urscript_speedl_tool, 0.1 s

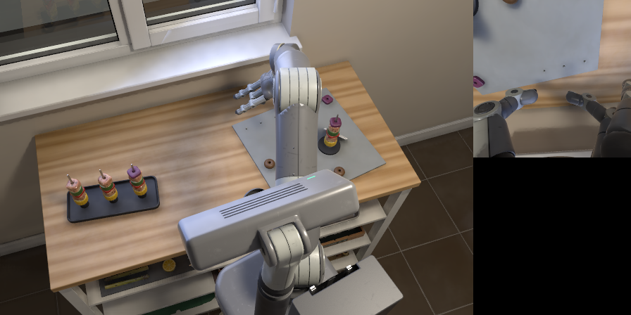R 123 1310 1080, -7 98 21, -98 -4 -17, 48, tips 0 -37 158, 30 124 157, 0 35 160, -30 122 160. Base. Camera 2266, 0 84 54, 100 0 0

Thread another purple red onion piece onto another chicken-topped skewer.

speedl(in_tool([-0.023, -0.278, 0.050, -0.18, -0.01, -0.75]), a=5)
rq_move(174)
set_thumb([0.000, 0.000, 0.000])
set_index([0.000, 0.000, 0.000])
set_middle([0.000, 0.000, 0.000])
set_ring([0.000, -0.010, 0.006])
set_base([0.000, 0.000, 0.00])
